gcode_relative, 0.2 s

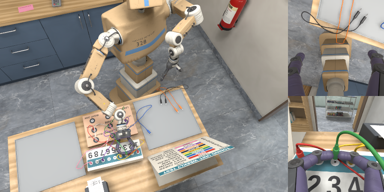R 564 -562 96, 84 -44 -32, -45 -89 5, 5, tips 0 -12 130, 0 10 130. L 346 -18 188, 0 0 -100, 0 -100 0, 126, tips 0 75 146, 0 -74 147. Base. Camera 806 -690 1310, -34 33 -88, 65 76 3

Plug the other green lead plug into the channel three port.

T1 G91 G1 X-0.3 Y0.1 Z-3.8 A0.0 B0.0 C0.0 S0.0
T1 M100 (thumb) 0.0 3.1 -1.6
T1 M100 (index) 0.0 -4.2 -2.9
